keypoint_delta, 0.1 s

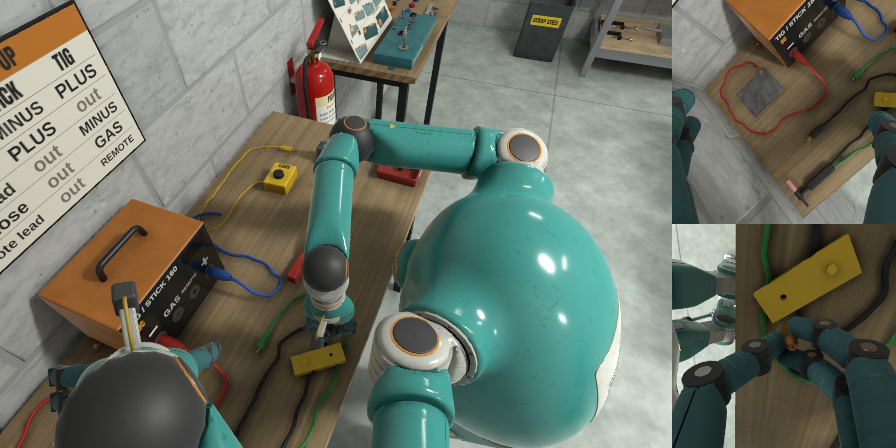R -35 750 331, 0 100 0, -98 0 20, 0, tips 0 -7 145, 12 11 147, -12 1 144. L -222 417 148, -45 80 41, 88 31 36, 126, tips 0 75 145, 12 -74 147, -12 -74 147. Base. Camera 840, -3 78 63, 100 3 0

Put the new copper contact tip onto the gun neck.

R501473546501500500501500501t500511494i500485494m500496498 L500500500 B500500500
